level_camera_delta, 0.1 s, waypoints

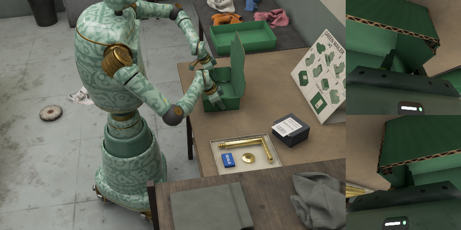R 174 1255 1468, 48 88 3, -6 0 100, 9. L 158 1244 1713, 45 89 3, -7 0 100, 45. Base. Camera 1282, -4 66 75, 100 6 0

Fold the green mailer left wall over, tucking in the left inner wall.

R500501500499499499497 L501504504501500496493 B500500500
